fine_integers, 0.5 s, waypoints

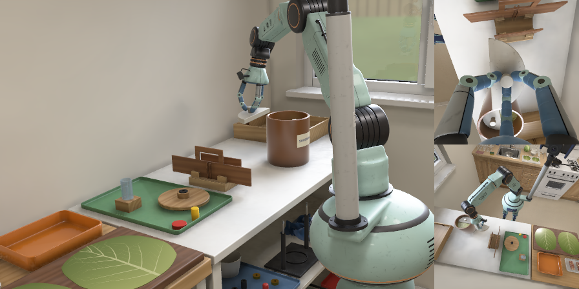R 501 -279 260, 11 17 -98, 81 -59 -1, 17, tips 0 -18 146, 15 8 146, -12 7 145. Base. Camera -477 1252 666, 57 -77 -29, -81 -58 -5
50071,-27919,25960,-26994,-13641,-2766,1693,0,-1788,14599,1482,845,14620,-1246,734,14529,0,0,0

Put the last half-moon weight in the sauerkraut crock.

49107,-29114,24761,-26250,-14967,-2629,199,0,-288,13899,-254,-407,13517,254,-66,13729,-8,-13,0
